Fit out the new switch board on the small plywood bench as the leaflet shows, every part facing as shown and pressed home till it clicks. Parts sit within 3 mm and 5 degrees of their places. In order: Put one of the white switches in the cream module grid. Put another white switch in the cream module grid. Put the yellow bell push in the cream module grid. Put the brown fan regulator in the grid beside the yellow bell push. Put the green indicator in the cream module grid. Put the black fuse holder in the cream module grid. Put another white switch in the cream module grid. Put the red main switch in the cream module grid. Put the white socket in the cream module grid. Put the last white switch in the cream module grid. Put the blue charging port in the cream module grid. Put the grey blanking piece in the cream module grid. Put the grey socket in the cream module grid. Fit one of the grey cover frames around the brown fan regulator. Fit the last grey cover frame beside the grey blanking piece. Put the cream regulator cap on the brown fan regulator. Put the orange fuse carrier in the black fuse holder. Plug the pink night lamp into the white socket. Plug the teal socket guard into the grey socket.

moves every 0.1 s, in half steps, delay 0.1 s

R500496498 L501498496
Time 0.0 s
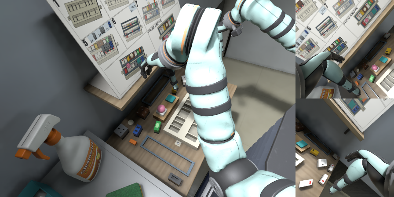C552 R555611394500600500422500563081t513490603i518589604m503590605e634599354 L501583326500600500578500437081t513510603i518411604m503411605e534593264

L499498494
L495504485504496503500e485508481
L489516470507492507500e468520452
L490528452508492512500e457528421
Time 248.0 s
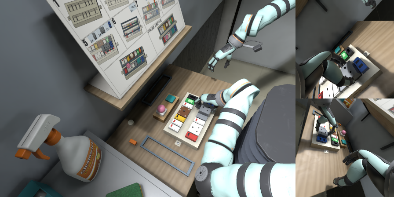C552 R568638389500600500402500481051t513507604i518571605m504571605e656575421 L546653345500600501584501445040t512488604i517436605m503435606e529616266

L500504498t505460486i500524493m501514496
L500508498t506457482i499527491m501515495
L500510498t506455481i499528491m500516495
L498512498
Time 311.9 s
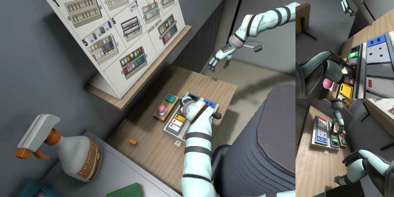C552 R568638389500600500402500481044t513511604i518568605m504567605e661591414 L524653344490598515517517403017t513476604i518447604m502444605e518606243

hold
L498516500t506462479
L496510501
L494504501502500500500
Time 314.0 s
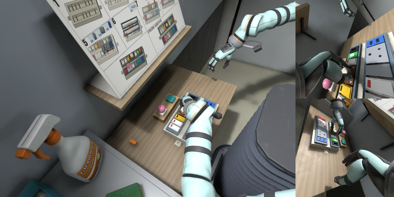C552 R568638389500600500402500481044t513511604i518568605m504567605e661590414 L525653344491598515517516403018t513476604i518448604m500443606e518606243

Lt500501500i500499500m499498500
Lt500504500i500496500m500496499
Lt500508500i500491500m502494498
Lt500509500i500491500m503497499
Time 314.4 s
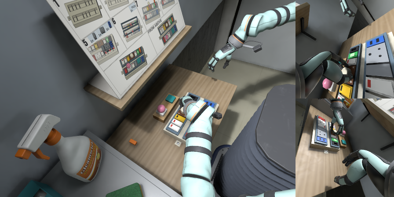C552 R568638389500600500402500481044t513511604i518568605m504567605e661590414 L525653344491599515517516403023t513478603i518444605m500440606e518606243

Lt500508501i500495501
Lt500507501
L500494498
L501490496502500500500t499505501i500501500
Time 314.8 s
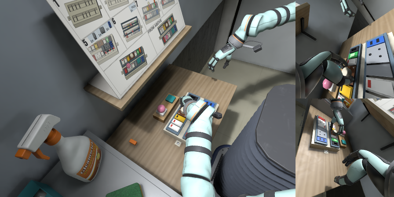C552 R568638389500600500402500481044t513511604i518568605m504567605e661590414 L525653344491599514517516403035t513485604i518437606m503437605e518606243

L500482498t499500501
L500478498t500497500m501501500
L498478500494500497500t500496500
L494480499485500491500
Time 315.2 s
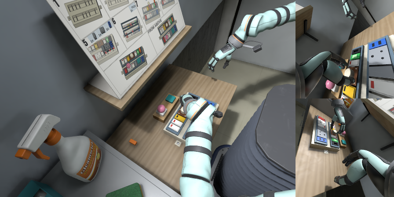C552 R568638389500600500402500481044t513511604i518568605m504567605e661591414 L525650344491599515517516403035t513486605i518438605m503438605e517605243

L494486501480500488500t500498500
L494492501480500488500
L496494501487500492500
hold
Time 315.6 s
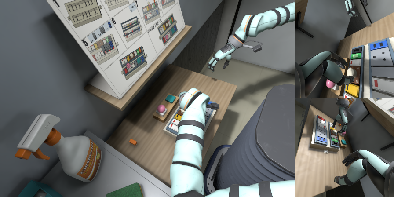C552 R568638389500600500402500481044t513511604i518568605m504567605e661591414 L523648344499600501518501402033t513484605i518438605m504438605e512600248

L500496498
hold
Lt500498500i500502500m500501500
L500498498t500495500i500506500m500505500
L500500498t500495500
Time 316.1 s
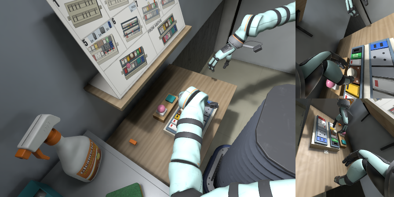C552 R568638389500600500402500481044t513511604i518568605m504567605e661590414 L523647344500600500518500402032t513483605i518439605m504438605e511599249

Lt500495500i500506500m500505500
L500500498t500495500i500506500m500505500
Lt500495500i500506500m500505500
L502500498t500496500i500506500m500505500
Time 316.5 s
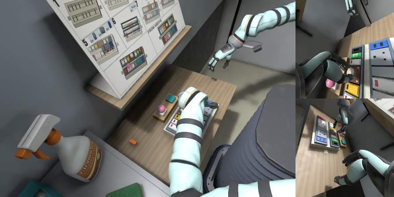C552 R568638389500600500402500481044t513511604i518568605m504567605e661590414 L523648344500600500518500402019t513477605i518446606m504445605e511599249

L502500498t500495500m500505500
L500500498t500495500m500505500
L500502498t500497499i500503499m500501500
L500504498t501489496i499508497m500503498
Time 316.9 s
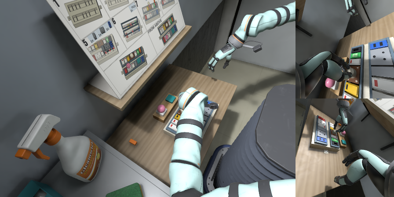C552 R568638389500600500402500481044t513511604i518568605m504567605e661590414 L523649344500600500518500402008t513472605i518452606m504451605e512599249

L500506498t500498499i500502499m500501499
L500508498t500492498i500504499m500503499
L500510498t501487495i499508497m500505499
L501514496t502481492i499511495m500506498
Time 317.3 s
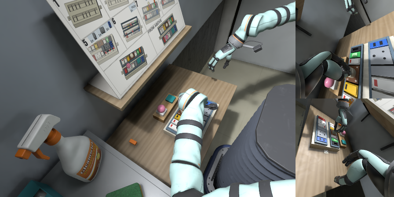C552 R568638389500600500402500481044t513511604i518568605m504567605e661590414 L523650344500600501518501402000t514466603i518456604m504453604e512600249

L501516496t502485493i499509495
L499520496t502490496i500506497m500501499
Lt502494498i500503499m500499500
Lt502497499i500502500m500499501
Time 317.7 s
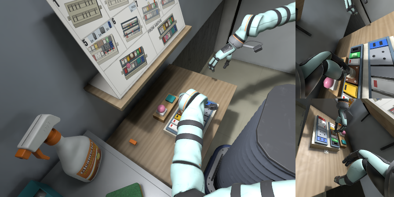C552 R568638389500600500402500481044t513511604i518568605m504567605e661591414 L523650345500600501518501402000t512463602i517457603m504457603e512600249

L501516496t501498500i500501500m500499501
L501510496
L501506496t501499500
L501502496i500500501m500499501
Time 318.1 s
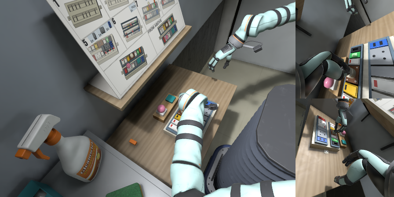C552 R568638389500600500402500481044t513511604i518568605m504567605e661591414 L523650344500600501518501402000t512463602i517457603m504456603e512600249

L501496496t501501501
L501492496t501501501i500499501m500499501
L500490498t501504502i500496501m500497501
hold
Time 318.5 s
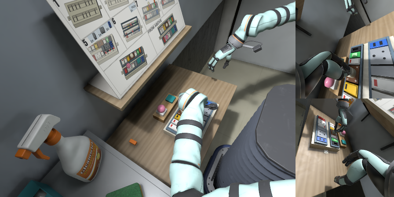C552 R568638389500600500402500481044t513511604i518568605m504567605e661591414 L523649344500600500518500402000t512465603i517456605m504455604e512600249

hold
hold
Lt500501500
L498494498t500503500i500497500m500498500
L493482495500498500500t500508500i500492500m500492500
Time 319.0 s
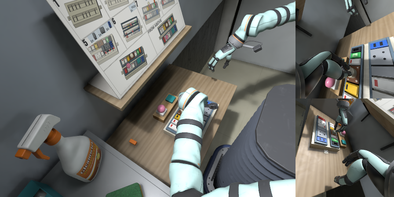C552 R568638389500600500402500481044t513511604i518568605m504567605e661590414 L523649344500600500518500402003t513469605i517453605m504452605e512599249

L484474489500492502500t500513500i500487500m500487500
L465478480499484504500t500516500i500484500m500484500
L444486470499478504500
L426494461499470506500
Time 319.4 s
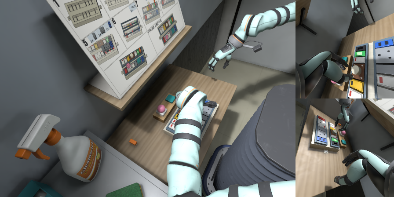C552 R568638389500600500402500481044t513511604i518568605m504567605e661590414 L519645342498600500524500403028t513481605i517440605m504440605e510597246

L415498455497464508500
L409498452497464508500
L409498453497464508500
L411498454495462507500
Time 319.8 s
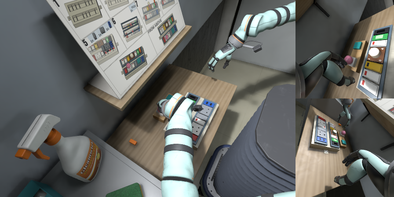C552 R568638389500600500402500481044t513511604i518568605m504567605e661590414 L500644333494600497547500412041t513487605i517434605m504434605e510595239

L411498454495462507500
L409498453495462507500
L411500454493464507500
L422506460493468507500
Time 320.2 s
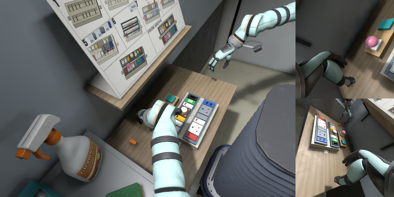C552 R568638389500600500402500481044t513511604i518568605m504567605e661590414 L480644322491599491570500429041t513487605i517434605m504434605e509593236

L436516469495474505500e496498510
L463530481497484504500
L485536491
L497528495500498502500
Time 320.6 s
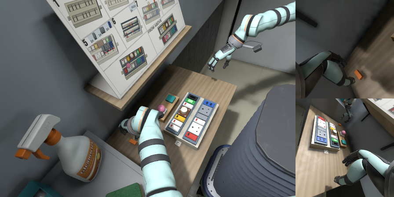C552 R568638389500600500402500481044t513511604i518568605m504567605e661591414 L466649315491599486583500444041t513487605i517434605m504434605e509593237

L500514498
L502504498
hold
L502498500
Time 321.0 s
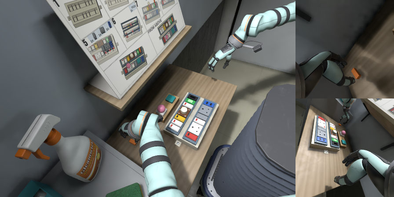C552 R568638389500600500402500481044t513511604i518568605m504567605e661590414 L465653315490599486583500445041t513487605i517434605m504434605e510595238

hold
hold
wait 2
L500504498500496500500
L500512498500494500500
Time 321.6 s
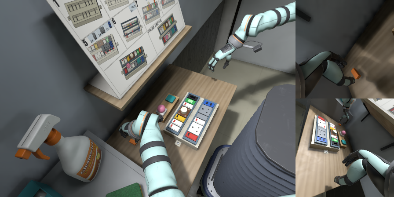C552 R568638389500600500402500481044t513511604i518568605m504567605e661591414 L465653315490599486583500445041t513487605i517434605m504434605e510595238

L500518498500492500500
L500524500500492500500
L502524500500494500500
L502518498
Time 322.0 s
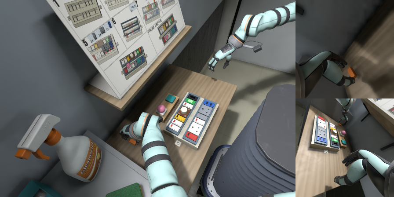C552 R568638389500600500402500481044t513511604i518568605m504567605e661591414 L465659315491599485586500450041t513487605i517434605m504434605e511597240

L502514498
L500510498
hold
hold
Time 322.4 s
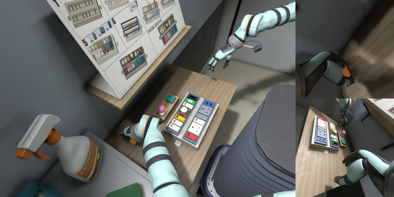C552 R568638389500600500402500481044t513511604i518568605m504567605e661591414 L465662315492599485587500450041t513487605i517434605m504434605e512599241

hold
Lt500494500i500505500m500505500
hold
Lt500494500i500505500m500505500
Lt500495500i500505500m500505500
Lt500495500i500505500m500505500
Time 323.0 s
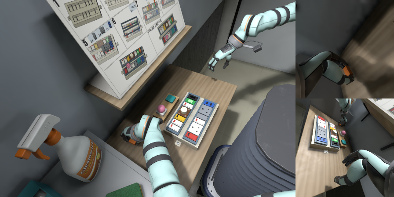C552 R568638389500600500402500481044t513511604i518568605m504567605e661591414 L465662315492599485587500450031t513482605i517438605m504438605e512599241

Lt500497499i500502500m500501500
Lt501490498i500505499m500502499
L502498498t501484495i500508497m500504498
Lt501483495i500510497m500505498
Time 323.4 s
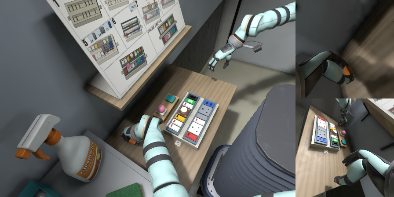C552 R568638389500600500402500481044t513511604i518568605m504567605e661591414 L465662315492599485587500450029t513481605i517440606m504440606e512599241

Lt501483495i500511497m500507498
hold
hold
L502482498500500502500
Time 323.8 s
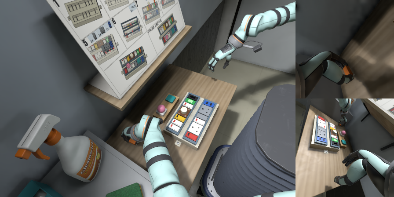C552 R568638389500600500402500481044t513511604i518568605m504567605e661591414 L465662315492599485587500450027t513480604i518440605m503440605e512599241

L502464498501500504500
L502444498503500505500
L504430499505500505500e487476483
L515422507505500505500e486474485
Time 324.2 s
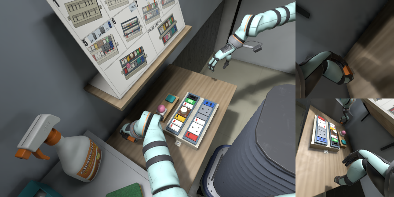C552 R568638389500600500402500481044t513511604i518568605m504567605e661591414 L465653315489598487587503450027t513480604i518440605m503440605e511597239

L531422520505500505500
L557446536504502499500
L576478550503504492500
L585494558504504490500
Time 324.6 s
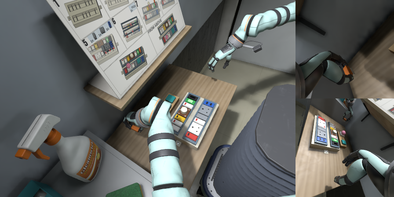C552 R568638389500600500402500481044t513511604i518568605m504567605e661591414 L474640321488599491586506449027t513480604i518440605m503440605e510594238

L587496558504504490500
L587498558502504490500e513522553
L588498556502504490500e515520555
L588496556504504490500e521524556
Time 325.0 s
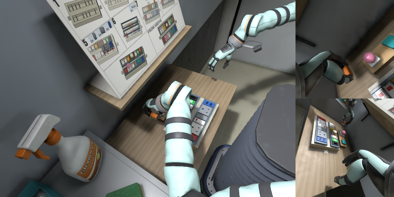C552 R568638389500600500402500481044t513511604i518568605m504567605e661590414 L493640334494600493585501447027t513480604i518440605m503440605e512600248

L586498556505504493500e524526557
L586498556507504495500e528526558
L588498556507504495500e532524558
L588496556507504493500e534520559
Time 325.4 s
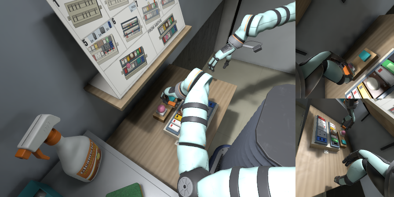C552 R568638389500600500402500481044t513511604i518568605m504567605e661591414 L512640347499600497583499445027t513480604i518440605m503440605e518606261

L586496554507504493500e536516559
L576500550505504495500
L566506542503504492500
L544518528498502489500
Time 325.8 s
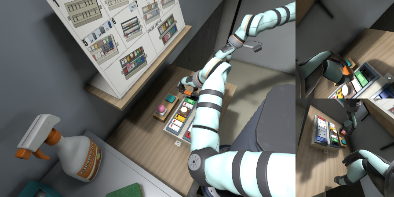C552 R568638389500600500402500481044t513511604i518568605m504567605e661591414 L530641360504600501582497442027t513480604i518440605m503440605e526610274

L524526514494502487500
L509522506496502487500
L502512498497500491500
L501508496
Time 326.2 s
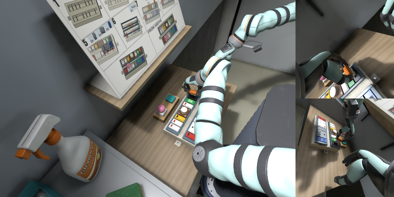C552 R568638389500600500402500481044t513511604i518568605m504567605e661591414 L535646363513599497580488441027t513480604i518440605m503440605e530611278

L500508498
L500504498
hold
hold
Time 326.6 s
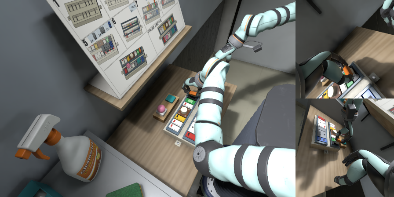C552 R568638389500600500402500481044t513511604i518568605m504567605e661591414 L535648363513599497580488442027t513480604i518440605m503440605e530611278

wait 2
L501498496500500502500
L501500496
L501500496
L501502496500500502500
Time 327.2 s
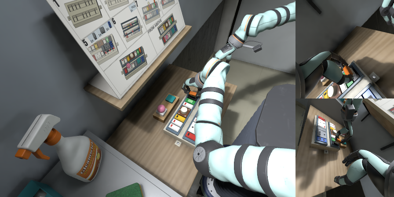C552 R568638389500600500402500481044t513511604i518568605m504567605e661591414 L535648363513599497580488442027t513480604i518440605m503440605e530611278

L501502496
L500504498
L496504497500500502500
L492500497499500504500
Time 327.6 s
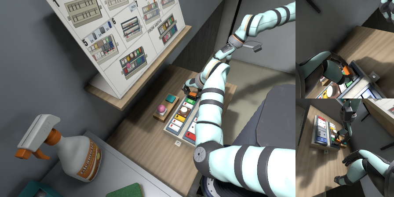C552 R568638389500600500402500481044t513511604i518568605m504567605e661591414 L535650363511599496581489442027t513480604i518440605m503440605e530612278

L496500497496500511500
L506502501488498524500e515496531
L511502504485498530500
L511504504488498524500
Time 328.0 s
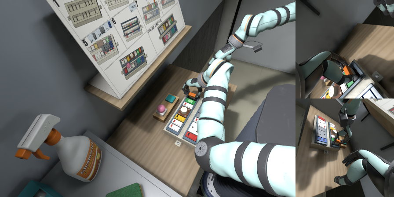C552 R568638389500600500402500481044t513511604i518568605m504567605e661591414 L535650363499600490582495443027t513480604i518441605m503440605e532611281

L508502501493500515500
L505500497497500508500
L503498496500500502500
hold
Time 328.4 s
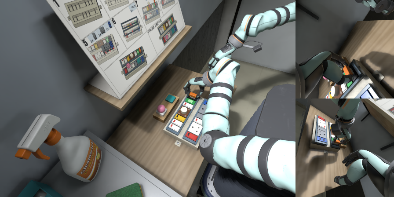C552 R568638389500600500402500481044t513511604i518568605m504567605e661591414 L536651363489598485582501443027t513480604i518441605m503440605e535612285

hold
Lt503475492i499516495m501510496
L501504496t505463483i499525491m501514494
L501508496t506459480i499528489m500516494
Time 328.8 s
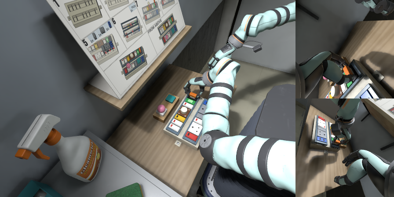C552 R568638389500600500402500481044t513511604i518568605m504567605e661591414 L536651364489598486582501443026t513480604i518441605m504441605e535612285

L501510496500500502500m500516494
L500512498
L500514498t506460479
L499516496
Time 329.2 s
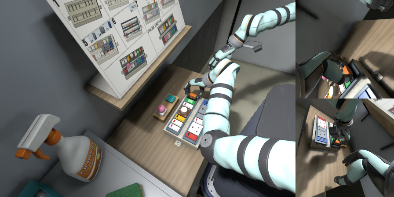C552 R568638389500600500402500481044t513511604i518568605m504567605e661591414 L536653364488598486582502443025t513479604i517441605m504441605e536612286

L499518496
L499520496t506460479m500515495
L499516496
L499514496
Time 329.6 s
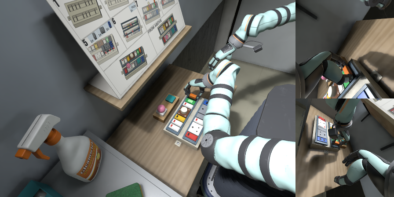C552 R568638389500600500402500481044t513511604i518568605m504567605e661591414 L536654364488598486582502443025t512479604i516441605m503441605e536611286

L499510496
L499504496
L499502496
hold
